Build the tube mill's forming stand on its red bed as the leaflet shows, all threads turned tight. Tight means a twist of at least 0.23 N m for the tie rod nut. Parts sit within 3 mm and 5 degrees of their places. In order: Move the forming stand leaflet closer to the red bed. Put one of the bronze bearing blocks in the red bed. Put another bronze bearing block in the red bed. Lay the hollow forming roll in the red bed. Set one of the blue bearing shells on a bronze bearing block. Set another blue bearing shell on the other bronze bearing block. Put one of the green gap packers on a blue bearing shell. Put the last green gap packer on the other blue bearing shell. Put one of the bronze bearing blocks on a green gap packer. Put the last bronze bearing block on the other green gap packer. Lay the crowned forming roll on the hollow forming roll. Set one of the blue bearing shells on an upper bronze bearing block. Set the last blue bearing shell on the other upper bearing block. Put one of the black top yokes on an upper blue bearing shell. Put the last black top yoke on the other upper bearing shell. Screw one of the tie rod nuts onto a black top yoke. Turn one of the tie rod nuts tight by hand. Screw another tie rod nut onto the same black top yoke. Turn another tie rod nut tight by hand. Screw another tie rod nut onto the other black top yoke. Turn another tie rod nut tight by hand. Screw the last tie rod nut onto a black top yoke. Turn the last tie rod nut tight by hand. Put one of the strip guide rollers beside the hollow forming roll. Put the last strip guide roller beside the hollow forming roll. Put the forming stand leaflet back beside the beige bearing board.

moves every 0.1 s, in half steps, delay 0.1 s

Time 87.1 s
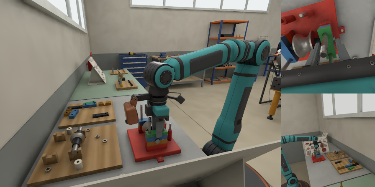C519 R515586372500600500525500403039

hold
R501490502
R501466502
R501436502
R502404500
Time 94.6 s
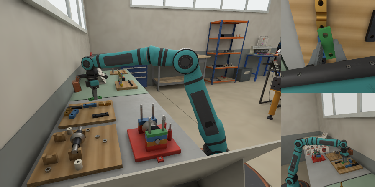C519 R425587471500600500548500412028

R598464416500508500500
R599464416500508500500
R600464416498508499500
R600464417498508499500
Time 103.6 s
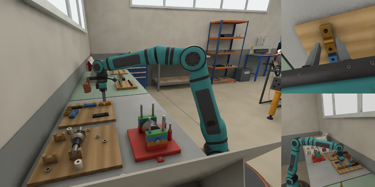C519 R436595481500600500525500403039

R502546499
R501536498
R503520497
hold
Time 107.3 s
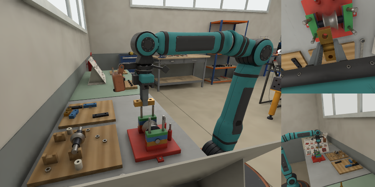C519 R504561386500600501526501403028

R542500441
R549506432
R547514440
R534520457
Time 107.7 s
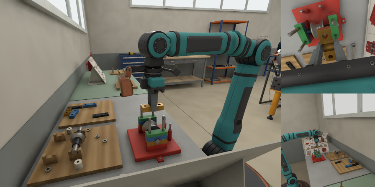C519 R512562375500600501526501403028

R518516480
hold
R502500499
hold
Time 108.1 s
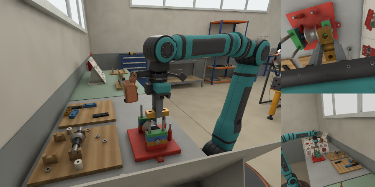C519 R515565371500600500525500403028

hold
hold
hold
R501498504
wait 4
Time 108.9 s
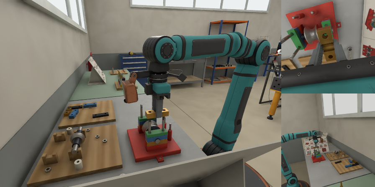C519 R515565372500600500525500403028

R502502501
R500508500
R500516500
R502520501
R502530501
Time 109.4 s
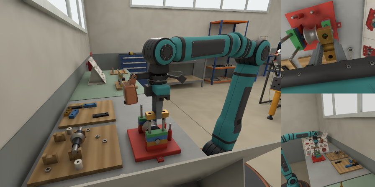C519 R514567371500600500526500403028

R502544501499500502500
R502558501
R502562501
R501552502
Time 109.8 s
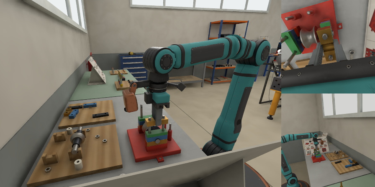C519 R514575371500600500525500403028

R501536502
R501518502
hold
R502500501
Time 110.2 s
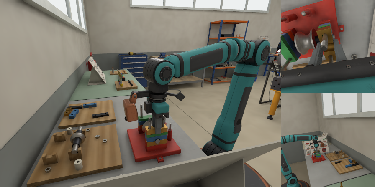C519 R514583372500600500525500403028

hold
hold
R502496501
hold
hold
hold
R502498501500500500510
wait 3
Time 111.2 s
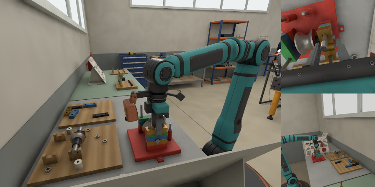C519 R514583371500600500525500403038

R501490502
R502466501
R502436501
R502406501
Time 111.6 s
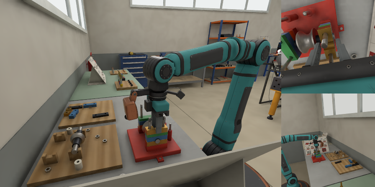C519 R514580372500600500525500403038

R497398505500498500500
R484416514500494500500
R469448523500488500500
R456476531500486500500
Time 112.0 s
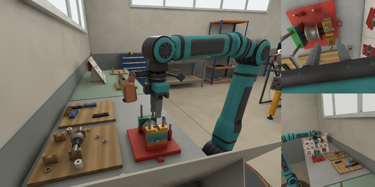C519 R513564373499600500528500404038

R444494540500480500500
R424506553500474500500
R406514566500466500500
R394518575502462501500
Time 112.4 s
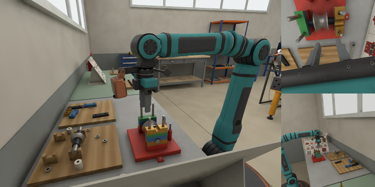C519 R501563380500600499540500408038

R391522577502462501500
R391522577502462501500
R390524577502462501500
R391524577502460501500
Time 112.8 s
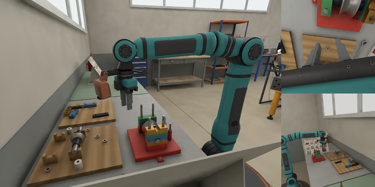C519 R482567394500600500561500420038

R392526577502460501500
R392526577501460501500
R391526577501462501500
R392526576500462500500
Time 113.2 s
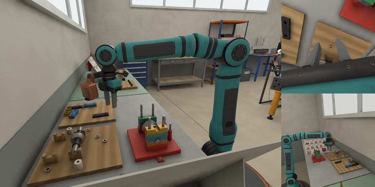C519 R462572407500600500578500438038

R391526575500462500500
R391526575501462502500
R391526575501462502500
R393526576501462502500
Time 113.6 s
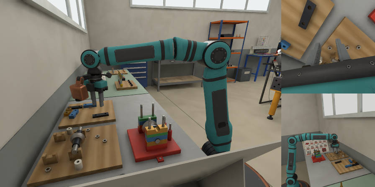C519 R442577421500600499591500458038

R391526575501460502500
R391526576503462501500
R390524574502462501500
R392524576502462500500
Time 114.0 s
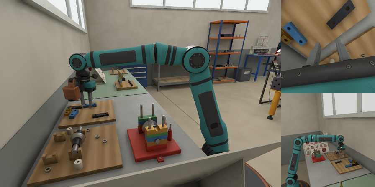C519 R422582434500600500598500481038

R393524575500462500500
R393526574500462502500
R395526571500462502500
R403528567502464502500
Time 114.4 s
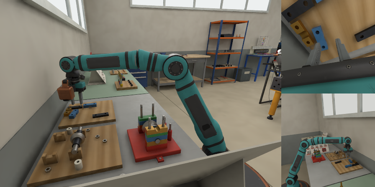C519 R402587448500600499600500504038

R418530556502470500500
R440534541502480500500
R465530524502488500500
R483518511
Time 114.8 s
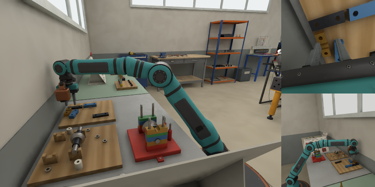C519 R388593457500600500598500521038

hold
hold
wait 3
R503496497
R503494497
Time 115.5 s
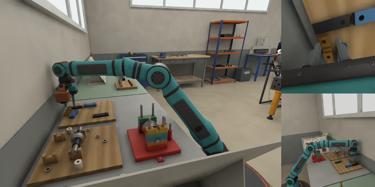C519 R387595458500600500597500523038

hold
hold
hold
R502498499500498500524
hold
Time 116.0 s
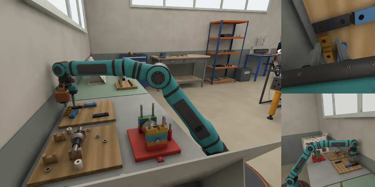C519 R387594458500600500597500523038

hold
hold
hold
hold
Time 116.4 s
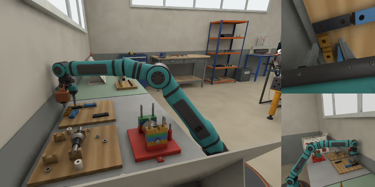C519 R387595458500600500597500524061

hold
R503504497
R503516497
R503528497
R500532498
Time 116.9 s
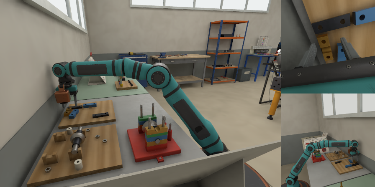C519 R387596458500600500597500524062

R500530498
R502524499
R502514499
hold
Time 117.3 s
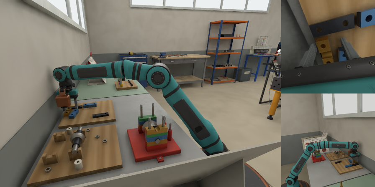C519 R387602458500600500597500524062

hold
hold
R502496499500500500460
R502496499500500500460
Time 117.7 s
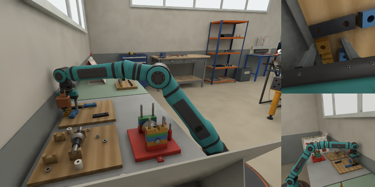C519 R387603458500600500597500524062

R502496499500500502460
R502498499500500502461
hold
hold
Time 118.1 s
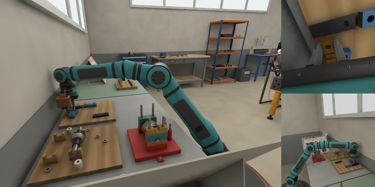C519 R387603458499600500597501524028

R502488499
R504464499
R514438495500502500500
R534418486500510500500
R560414473500520500500
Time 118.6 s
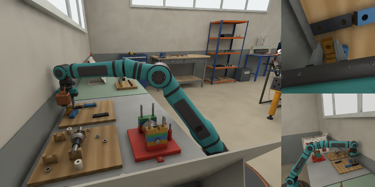C519 R388597457499600500597500523028

R586426462498530500500
R604440454498536500500
R614456451498540500500
R618462449500542500500
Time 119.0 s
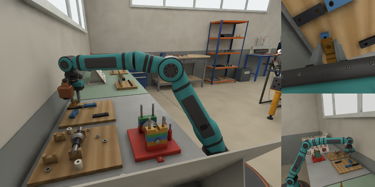C519 R403585451500600500600500505028

R621464447500542500500
R621464447498542500500
R621464447498542500500
R622466447498542498500
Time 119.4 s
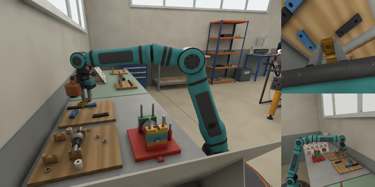C519 R424580442499600500598501478028

R622464446500542498500
R621464445499542498500
R621464447500542500500
R621466448498542501500
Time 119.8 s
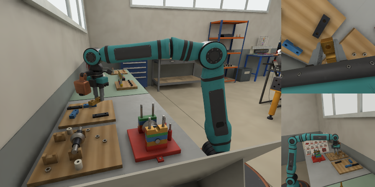C519 R445574432500600500589500454028

R622466447498542501500
R621464447498542501500
R620464447500542500500
R621466448499542498500
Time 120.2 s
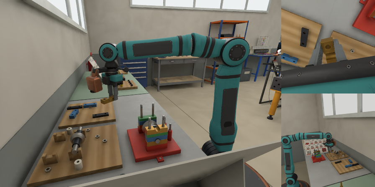C519 R466569423500600500574501432028

R621468448499542499500
R620468449499542499500
R622470448499542502500
R618472450499540502500
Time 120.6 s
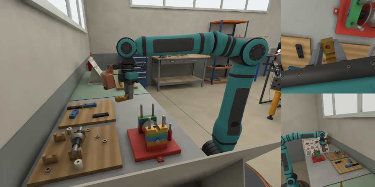C519 R487564414500600500553500415028

R611478453499538502500
R595484458498532499500
R573490468498524499500
R551500478498518499500
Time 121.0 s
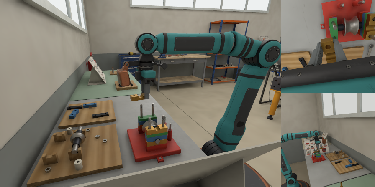C519 R506561406500600500533500406028

R535516484500512500500
R524524491500508500500
R514516494
R509504498
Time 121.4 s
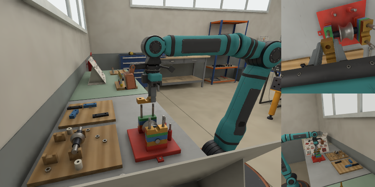C519 R512564403500600500526500403028

hold
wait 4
R501498502
hold
hold
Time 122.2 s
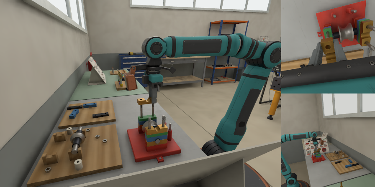C519 R513565403500600500526500403028

hold
R504502501
R506508502499502502500
R506514502
R504518501
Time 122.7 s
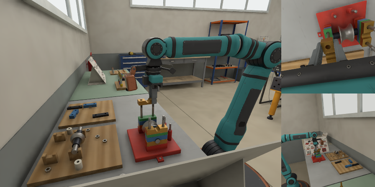C519 R513566403500600500526500403028

R502530500
R502544500
R502558500
R502564500
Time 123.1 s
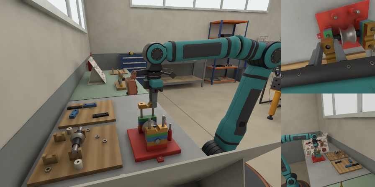C519 R513571403500600500525500403028

R502554500
R502538500
R502520500
hold
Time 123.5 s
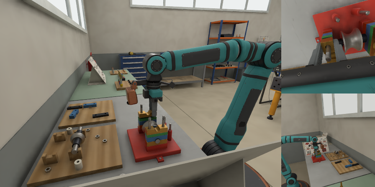C519 R513582403500600500525500403028

hold
R502496500
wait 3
R502498500500500500510
hold
R502498500
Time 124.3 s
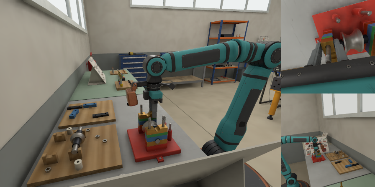C519 R513583403500600500525500403038

R502480500
R502456500
R502426500
R500406500
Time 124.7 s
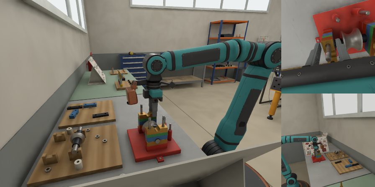C519 R513580403500600500525500403038

R487408495500508500500
R470426488500518500500
R455456483500526500500
R449478481500528500500
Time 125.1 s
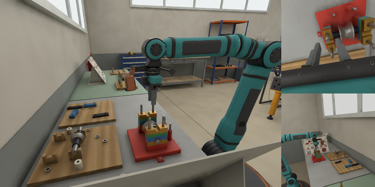C519 R511565403500600500521500402038

R442492480500532500500
R434498476500538500500
R416504470500548500500
R398510463500558500500
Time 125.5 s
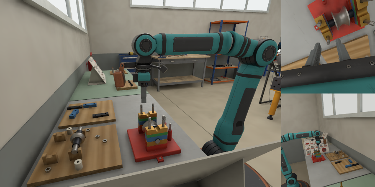C519 R501562399500600500501500400038

R387516459500564500500
R382520456498566500500
R383524457498568501500
R383528457501568502500
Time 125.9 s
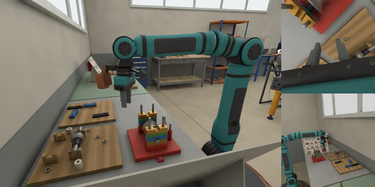C519 R481565392500600500464500407038

R383530456501568502500
R383532457501566502500
R386534459498566501500
R388536459499566501500
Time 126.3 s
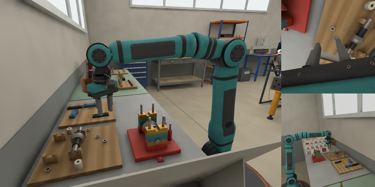C519 R460570384500600500429500429038

R395538461499562502500
R404538464500556500500
R429540472500542500500
R451538482499530502500
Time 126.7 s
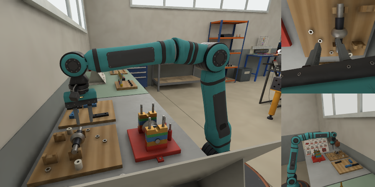C519 R441577377500600500408500462038

R475526492499516502500
R490512497
hold
hold
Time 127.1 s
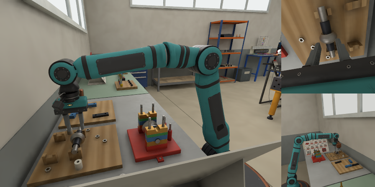C519 R434583375500600500403500475038

hold
R502498501500500500535
hold
hold
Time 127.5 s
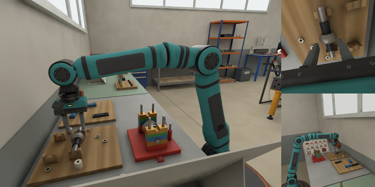C519 R434583374500600500403500475057

hold
R502504501
R502520501
R502538499
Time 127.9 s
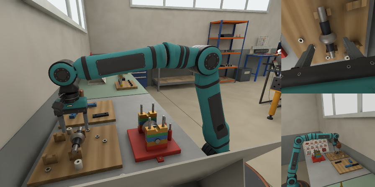C519 R434583374500600500403500475073

R502552499
R502552501
R502544501
R502530501
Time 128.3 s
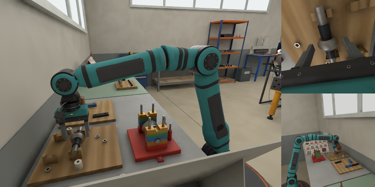C519 R434593374500600500403500475073

R502516501
hold
hold
hold
R502496501500500500460
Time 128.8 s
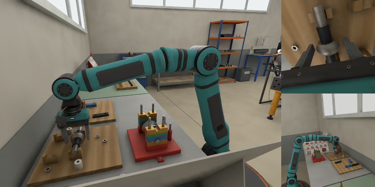C519 R434596374500600500403500475073

R502496501500500500460
R502498501500500500460
R502498501500500500490
R502488501500500500490
R502466501500500500490
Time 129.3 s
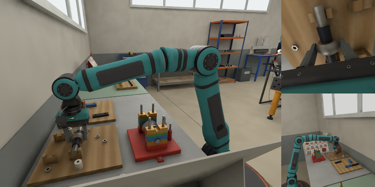C519 R434596374500600500403500475056

R510440501
R532420504
R550416505
R554434506
